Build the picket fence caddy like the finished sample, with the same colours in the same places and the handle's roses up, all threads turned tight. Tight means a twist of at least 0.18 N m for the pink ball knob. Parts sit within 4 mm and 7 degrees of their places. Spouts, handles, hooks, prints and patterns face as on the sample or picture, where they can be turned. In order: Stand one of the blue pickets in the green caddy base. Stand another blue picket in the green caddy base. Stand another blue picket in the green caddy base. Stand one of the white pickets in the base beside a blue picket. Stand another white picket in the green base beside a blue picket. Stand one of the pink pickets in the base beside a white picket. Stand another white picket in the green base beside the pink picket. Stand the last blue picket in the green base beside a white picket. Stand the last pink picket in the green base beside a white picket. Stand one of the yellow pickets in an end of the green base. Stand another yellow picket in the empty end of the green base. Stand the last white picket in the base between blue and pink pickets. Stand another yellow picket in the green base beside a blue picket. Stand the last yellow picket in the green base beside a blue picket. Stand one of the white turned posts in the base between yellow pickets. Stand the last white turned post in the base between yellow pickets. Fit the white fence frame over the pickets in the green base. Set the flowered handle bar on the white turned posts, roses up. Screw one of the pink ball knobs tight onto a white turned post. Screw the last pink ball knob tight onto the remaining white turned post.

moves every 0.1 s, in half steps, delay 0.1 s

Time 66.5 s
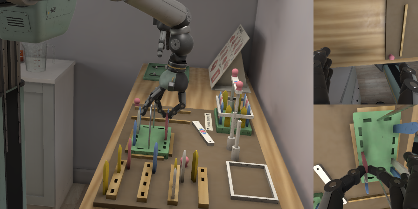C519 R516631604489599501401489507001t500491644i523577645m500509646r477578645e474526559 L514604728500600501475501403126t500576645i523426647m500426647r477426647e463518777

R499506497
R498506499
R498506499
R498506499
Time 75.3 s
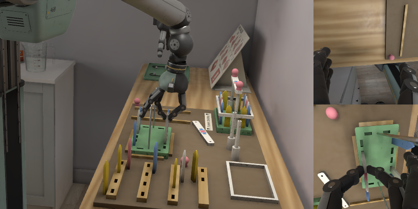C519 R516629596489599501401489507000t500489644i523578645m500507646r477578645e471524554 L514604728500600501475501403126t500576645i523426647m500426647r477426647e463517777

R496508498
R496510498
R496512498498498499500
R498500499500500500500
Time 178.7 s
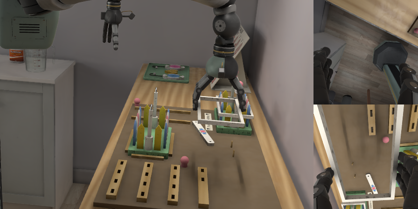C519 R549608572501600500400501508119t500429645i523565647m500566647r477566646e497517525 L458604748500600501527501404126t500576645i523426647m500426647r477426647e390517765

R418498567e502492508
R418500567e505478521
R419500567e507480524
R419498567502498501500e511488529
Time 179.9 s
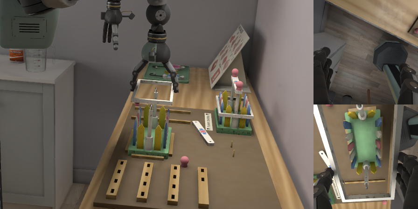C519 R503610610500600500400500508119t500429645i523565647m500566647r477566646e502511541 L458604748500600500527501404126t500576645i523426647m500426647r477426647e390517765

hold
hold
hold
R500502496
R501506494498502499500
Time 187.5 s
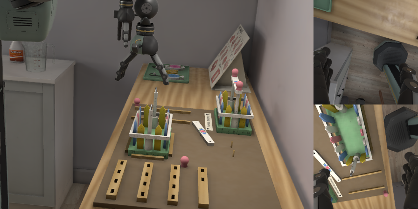C519 R493607623500600499403500526126t500420642i523579644m500579644r477579643e479509556 L472605768500600500510500400126t500576645i523426647m500426647r477426647e408518796

B500535473
B500523482
B500510492
hold
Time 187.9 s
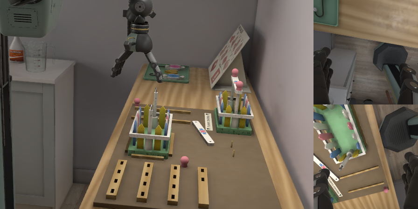C519 R489607630500600499406500534126t500420642i523579644m500579644r477579643e469509564 L481605776500600500501500400126t500576645i523426647m500426647r477426647e419517809

hold
hold
hold
hold
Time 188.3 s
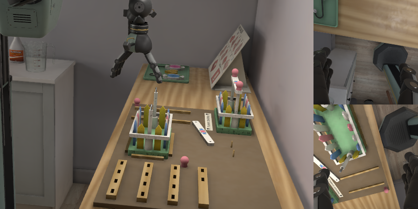C519 R489607628500600500406500534126t500420642i523579644m500579644r477579643e468509564 L481604774500600501501501400126t500576645i523426647m500426647r477426647e419517809

hold
hold
hold
hold
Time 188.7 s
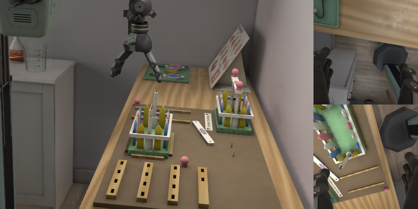C519 R489607630500600499406500534126t500420642i523579644m500579644r477579643e469509565 L481604776500600500501500400126t500576645i523426647m500426647r477426647e419518809

R501498498t500501500
R507498499500498500500t500505502i500497502m500496502r500496502
R520498497500494500500t500508503i500493503m500493503r500493503
R532500492500492500500t500510502i500490503m500490503r500490503
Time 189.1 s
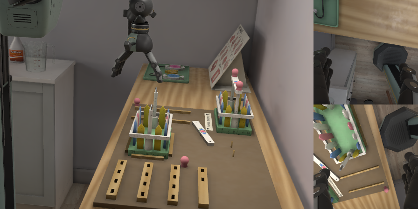C519 R490607629500600499406500534126t500421643i523578644m500579644r477579644e469509565 L481604775500600501501501400126t500576645i523426647m500426647r477426647e419518809

R544500490500488500500i500489502m500490502r500490502
R553500491500486500500i500490501m500490501r500491501
R558498491501486498500t500497499i500490500m500490500r500491500
R558498491501486498500t500488497i500490500m500490500r500490500
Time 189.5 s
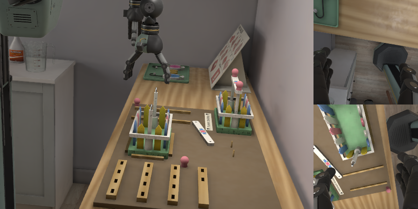C519 R499607628499600499403500526118t500431645i523566647m500567647r477567647e470509567 L481604775500600501501501400126t500576645i523426647m500426647r477426647e419518809

R556498490500486500500t500489497i500490499m500490499r500489499
R558498491500484500500i500490500m500489500r500489500e514496528
R558498491501484498500i500489500m500489500r500489500
R556498490501486498500i500489500m500488500r500489500
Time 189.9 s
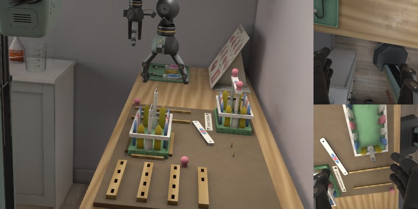C519 R513607627499600500401499514116t500420642i523554647m500554646r477554646e472509571 L481604775500600501501501400126t500576645i523426647m500426647r477426647e419518809

R556500490500486500500i500488500m500488500r500488500
R558502491500486500500i500488500m500488500r500488500
R557508492501486498500i500488500m500488500r500488500
R553516491501486498500i500488500m500488500r500488500
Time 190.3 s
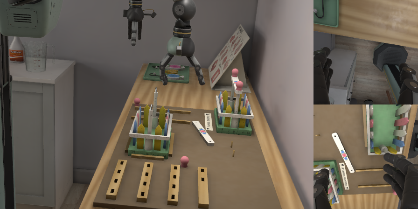C519 R526608625499600500400499504103t500419642i523540647m500540647r477541646e475510577 L481604775500600501501501400126t500576645i523426647m500426647r477426647e419518809

R549526490499486497500t500510504i500500499m500500499r500499500
R546534491499488497500t500518506i500499500m500499500r500499500
R543540492500490500500t500508503i500498500m500498500r500498500
R541540493500490500500t500506500i500495500r500495500
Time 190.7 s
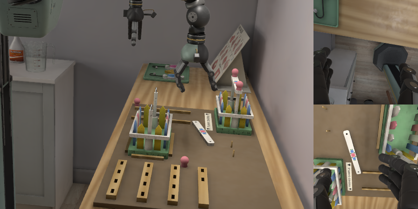C519 R537613624500600500400500493090t500426645i523534646m500533646r477534647e479514584 L481604775500600501501501400126t500576645i523426647m500426647r477426647e419518809

R541544493501490498500t500505499m500496500
R541544493501490498500t500508499r500497500e517548539
R535544494501490498500t500510499e516552541
R531548494499490497500t500511500e513560546
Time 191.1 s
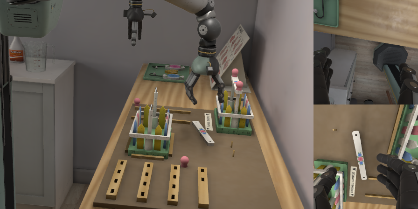C519 R547623623499600500401499486077t500434645i523529646m500529646r477529647e483522592 L481604776500600501501501400126t500576645i523426647m500426647r477426647e419518809

R521552495t500512500e510560535
R509558496500498500500t500512500
R502558496t500513500
R497556496t500513500
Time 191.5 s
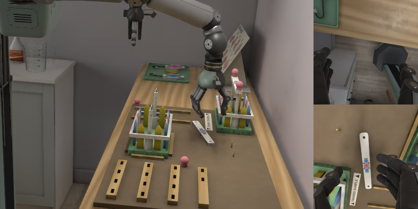C519 R552634622499600500402499481064t500447645i523529646m500529646r477529647e486534600 L481604776500600501501501400126t500576645i523426647m500426647r477426647e418518809

R496550500t500513500
R496540498t500512500
R496526498t500512500
R496512498t500504500i500497500m500497500r500497500e499520511
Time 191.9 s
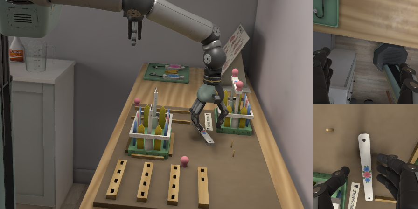C519 R552646622499600500402499481050t500461645i523529646m500529646r477529647e486542603 L481604775500600501501501400126t500576645i523426647m500426647r477426647e418518809

R496502498t500509498i500494499m500494499r500494499e498514508
Rt500502500i500500501m500500501r500501500e498512508
Rt500503500i500501500m500501500r500501500
Ri500503500m500503500r500503500
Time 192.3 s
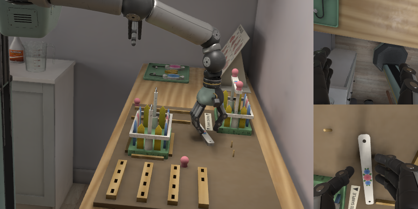C519 R552647622500600500402500481039t500469644i523525646m500525646r477525646e486544603 L481604775500600501501501400126t500576645i523426647m500426647r477426647e418518809

hold
Ri500501500m500501500r500501500
R496496498
R494496499
R494496499
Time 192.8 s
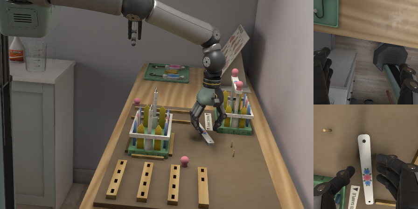C519 R552647622500600500402500481041t500470645i523528646m500528646r477528646e486544603 L481604776500600501501501400126t500576645i523426647m500426647r477426647e419518809

hold
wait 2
R496500498
R496504495
R494506494
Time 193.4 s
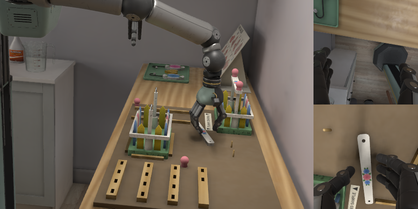C519 R552647622500600500402500481041t500470645i523528646m500528646r477528646e486544603 L481604776500600501501501400126t500576645i523426647m500426647r477426647e419518809

R495506493
R497506494
R496506495
R496506495
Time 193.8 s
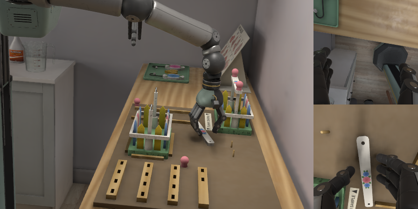C519 R552649621500600500402500481041t500470645i523528646m500528646r477528646e486545603 L481604775500600501501501400126t500576645i523426647m500426647r477426647e419518809

R496506495
R496508498
R496508498
R496508498
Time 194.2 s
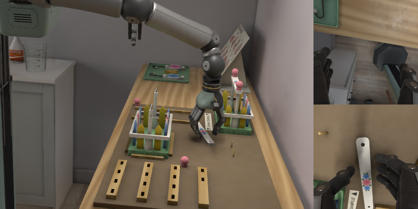C519 R552651621500600500402500481041t500470645i523528646m500528646r477528646e485547604 L481604775500600501501501400126t500576645i523426647m500426647r477426647e419518809

R496508498
R495508497
R495508497
R496508498
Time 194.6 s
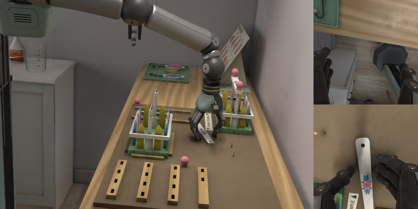C519 R552653621500600500402499481041t500470645i523528646m500528646r477528646e485548605 L481604776500600501501501400126t500576645i523426647m500426647r477426647e419518809

R496508500
R496508500
R496498500
hold
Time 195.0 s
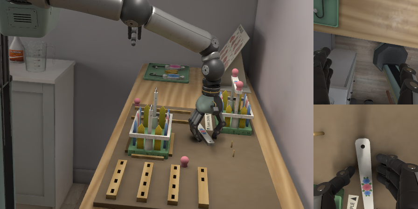C519 R552654621500600500402500481041t500470645i523528646m500528646r477528646e485550606 L481604775500600501501501400126t500576645i523426647m500426647r477426647e419518809

hold
hold
R495498497
hold
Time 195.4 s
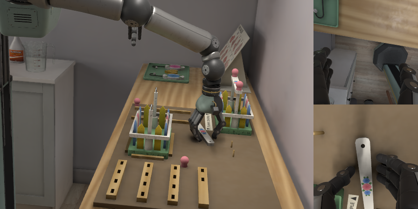C519 R552654621499600500402499481041t500470645i523528646m500528646r477528646e485549605 L481604775500600501501501400126t500576645i523426647m500426647r477426647e419518809

Rt500503500i500497500m500497500r500497500
Rt500505500i500495500m500495500r500496500
Rr500496500
Rt500505500i500495500m500495500r500496500
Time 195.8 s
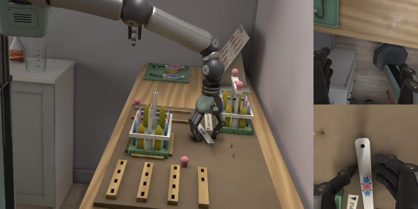C519 R552654621500600500402500481037t500472645i523526646m500526646r477526646e485549605 L481604775500600501501501400126t500576645i523426647m500426647r477426647e419518809

Rt500505500i500495500m500495500r500496500
Rt500505500m500495500r500496500
Rt500505500i500495500m500495500r500496500
Rt500505500i500496500m500495500r500496500
